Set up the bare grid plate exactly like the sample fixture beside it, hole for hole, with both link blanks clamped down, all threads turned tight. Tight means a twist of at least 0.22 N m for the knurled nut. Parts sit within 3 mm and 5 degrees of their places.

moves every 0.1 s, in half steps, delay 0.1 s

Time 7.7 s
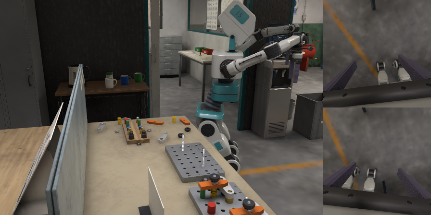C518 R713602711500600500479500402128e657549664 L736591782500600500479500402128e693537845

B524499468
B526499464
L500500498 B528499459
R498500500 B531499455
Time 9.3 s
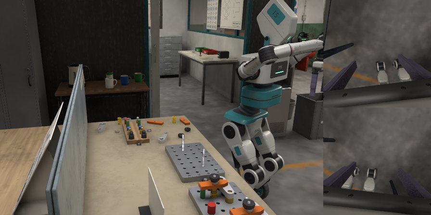C518 R708602624500600500422500437128e636549623 L771591664500600500422500437128e775537744

R498500498 B557496420
B558495418
R498500500 B559495417
B560496416
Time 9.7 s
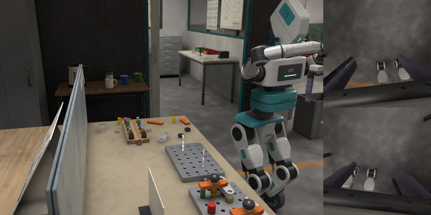C518 R692602595500600500409500459128e622550613 L762591619500600500409500458128e786537695

L498500500 B561496415
B561495415
B561495415
B560495415
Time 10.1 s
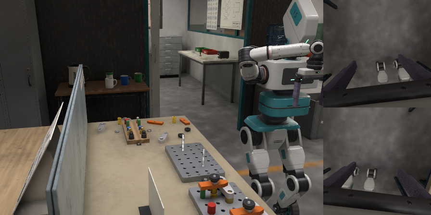C518 R668602571500600500401500484128e605550606 L742591575500600500401500484128e785537643

B560495415
B560495415
B560496416
B559496417
